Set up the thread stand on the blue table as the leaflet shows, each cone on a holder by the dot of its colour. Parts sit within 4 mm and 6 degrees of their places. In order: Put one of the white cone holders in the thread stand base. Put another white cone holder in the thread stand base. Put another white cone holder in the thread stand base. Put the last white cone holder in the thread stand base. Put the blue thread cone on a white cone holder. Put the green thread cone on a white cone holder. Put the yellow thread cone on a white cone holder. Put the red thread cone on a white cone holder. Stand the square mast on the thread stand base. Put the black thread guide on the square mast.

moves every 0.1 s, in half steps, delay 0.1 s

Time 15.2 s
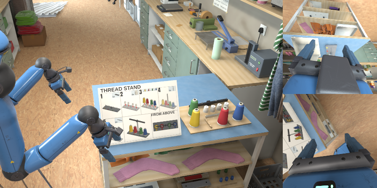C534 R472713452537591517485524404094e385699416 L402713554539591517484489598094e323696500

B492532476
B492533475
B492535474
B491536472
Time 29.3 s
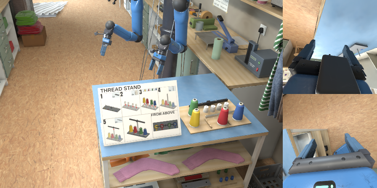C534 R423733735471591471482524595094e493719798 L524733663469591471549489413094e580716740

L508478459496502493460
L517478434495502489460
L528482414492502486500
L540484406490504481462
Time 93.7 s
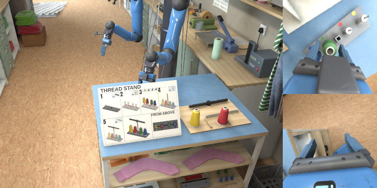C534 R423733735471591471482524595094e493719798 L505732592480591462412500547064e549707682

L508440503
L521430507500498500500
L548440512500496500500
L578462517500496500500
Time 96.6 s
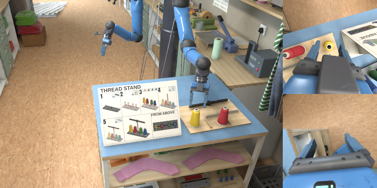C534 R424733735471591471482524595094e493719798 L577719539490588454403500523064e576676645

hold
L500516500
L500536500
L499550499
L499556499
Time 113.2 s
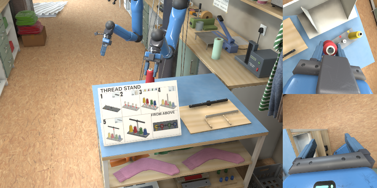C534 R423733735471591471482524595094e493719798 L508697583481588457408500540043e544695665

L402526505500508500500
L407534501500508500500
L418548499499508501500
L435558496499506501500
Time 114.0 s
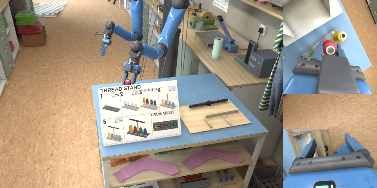C534 R423733735471591471482524595094e493719798 L481715583478588459412500547043e534694669

hold
hold
hold
L503510503499500501500
L503522503
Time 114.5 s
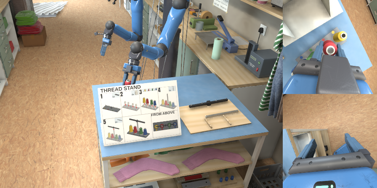C534 R423733735471591471482524595094e493719798 L481715583478588458412500547043e535695670

L501530501
L500534500
L500540503
L500542503
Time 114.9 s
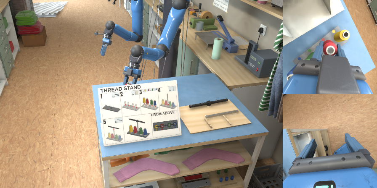C534 R424733735471591471482524595094e493719798 L482723583478588458412500547043e536697672

L500538500
L500534500
L501524501
L501516501
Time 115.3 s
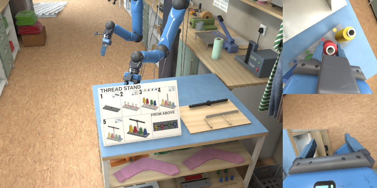C534 R423733735471591471482524595094e493719798 L482731584478588458412500547043e537698674

L500510500
L500504500
L500504500
hold
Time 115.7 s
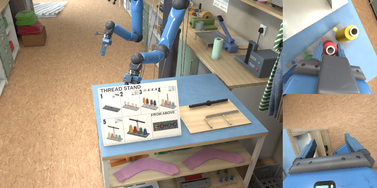C534 R424733735471591471482524595094e493719798 L482733584477588458412500547043e537698674

hold
L500500500
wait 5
L500498500
hold
L500500500500500500513
hold
hold
hold
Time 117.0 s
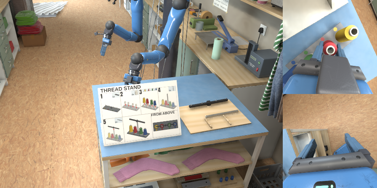C534 R423733735471591471482524595094e493719798 L482733584478588458412500547045e537699674

hold
hold
L500494500
L500474500
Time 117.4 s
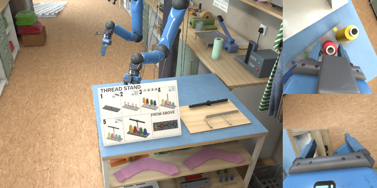C534 R423733735471591471482524595094e493719798 L482733584478588458412500547056e537698674

L500452500
L500428500
L500410500
L501402499
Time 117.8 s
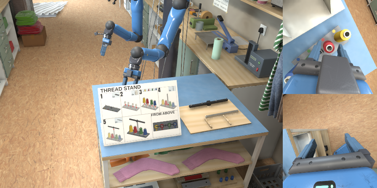C534 R423733735471591471482524595094e493719798 L482717583477588458412500547056e535695671

L503400494499502499500
L509402483496504496500
L520406472496504493500
L533414460496506490500
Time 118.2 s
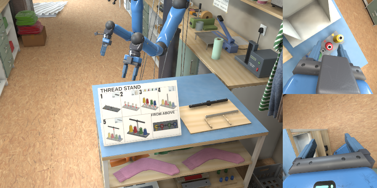C534 R423733735471591471482524595094e493719798 L484696580479587456413504549056e532687663

L543424450495506489500
L553436446493506487500
L565444443495506486500
L573452443495508483500
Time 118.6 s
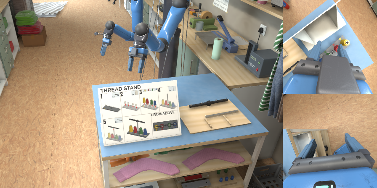C534 R423733735471591471482524595094e493719798 L495681568485587453416514553056e534676653

L580460448495508483500
L584468452496508482500
L588472453499510479500
L593478458502512479500
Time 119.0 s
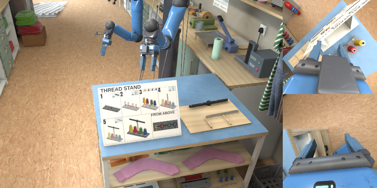C534 R423733735471591471482524595094e493719798 L514673556495588452423527558056e540668646

L595482463503512477500
L598488469505512476500
L601492475507514476500
L601496480510514479500
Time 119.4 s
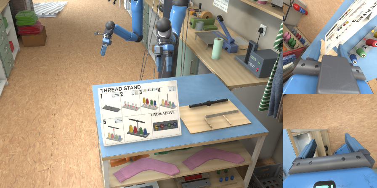C534 R423733735471591471482524595094e493719798 L536671549505589456436537567056e548662640

L602498485513514479500
L603502489516514479500
L603504495520514481500
L603508503522514482500
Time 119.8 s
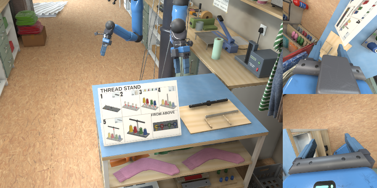C534 R424733735471591471482524595094e493719798 L559671546515593466450537578056e558655636

L602510507523514483500
L600512512526512486500
L600516517526512489500
L599520524526510492500
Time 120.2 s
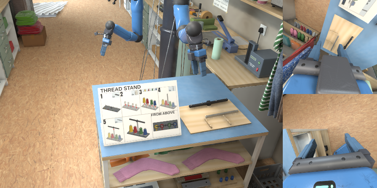C534 R423733735471591471482524595094e493719798 L581674548523596482462526589056e568647633

L597524528526508495500
L591530534524508496500
L584538538523508498500
L571548539520506500500
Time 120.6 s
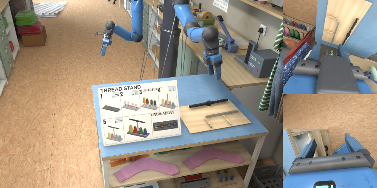C534 R424733735471591471482524595094e493719798 L602682555525597499469509595056e578644633

L557554536516504502500
L535550527511502500500
L515538513507502499500
L504520504
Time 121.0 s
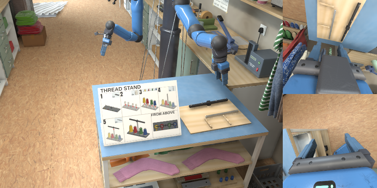C534 R424733735471591471482524595094e493719798 L611692561525597507471500596056e583648634

hold
L499498501
hold
hold
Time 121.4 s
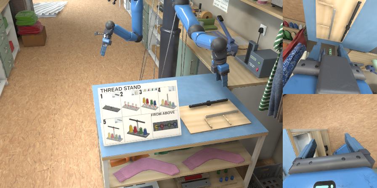C534 R423733735471591471482524595094e493719798 L611693561525597507471500596056e583649634

L500500500
R500506500e500506500 L500506500e500506500
R500518500e500518500 L500516500e500516500
R501528501e500530500 L500528500e500528500
R501536501e500538500 L500538500e500538500
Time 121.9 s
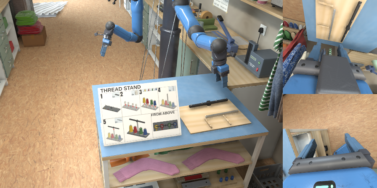C534 R424736735471591471482524595094e493722798 L611696561525597507471500596056e583652634

R500546500e503540503 L500546500e500542500
R500552500e504540504 L500550500e500544500
R500546500e503540503 L500546500e500542500
R500540500e500540500 L500540500e500540500
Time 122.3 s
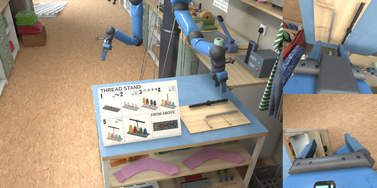C534 R424746735471591471482524595094e493731799 L611706561525597507471500596056e583662635

R500538500e499540499 L500538500e500540500
R499540501e500540500 L500540503e500542500
R499538501e499540499 L500538503e500540500
R500538500e500540500 L500538500e500538500
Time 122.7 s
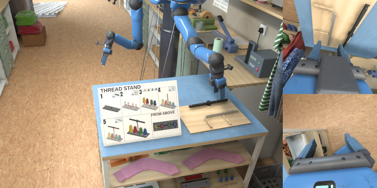C534 R423755735471591471482524595094e493740799 L611715561525597508471500596056e583671635

R500538500e500540500 L500540500e500538500
R500538500e500540500 L500536500e500538500
R500538500e500540500 L500536500e500538500
R500536500e500540500 L500536500e500538500
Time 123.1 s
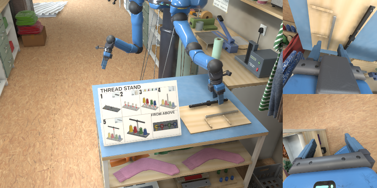C534 R423764735471591471482524595094e493749799 L611724561525597507471500596056e583680635

R501538501e500540500 L500540500e500540500
R501540501e500540500 L500540500e500540500
R500540500e500540500 L500538500e500540500
R500538500e499540499 L501538501e500540500
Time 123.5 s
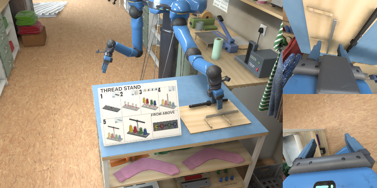C534 R424773735471591471482524595094e493758799 L611733561525597507471500596056e583688635

R500536500e497540497 L501536501e500538500
R500528500e494540494 L500528500e501534499
R500516500e496528496 L500516500e500522500
hold
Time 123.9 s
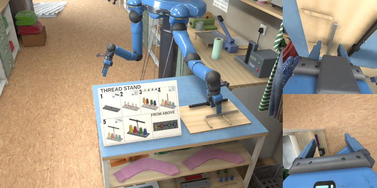C534 R424780735471591471482524595094e493766798 L611740561525597507471500596056e583696634

hold
hold
hold
hold
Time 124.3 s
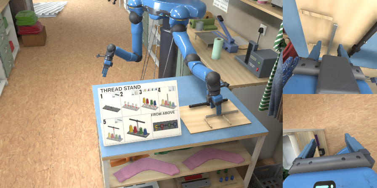C534 R424780735471591471482524595094e493766798 L611740561525597507471500596056e583696634

L499500501501500496478
L499498504503500489500
L499498504504500485500
L499498504506500483500
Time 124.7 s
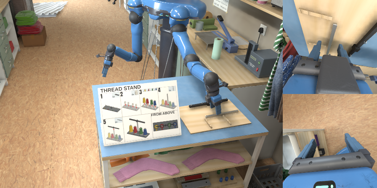C534 R424780735471591471482524595094e493766798 L611740561532594509471500596056e581696634

L499498504504500485500
L500500503504500487500
hold
hold
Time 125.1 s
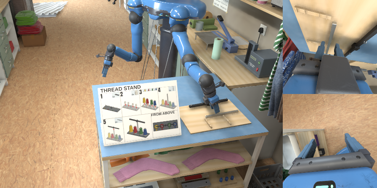C534 R424780735471591471482524595094e493766798 L611740562540591512471500596034e578696634

hold
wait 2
L499520501
L499540501
L500546500501500499500
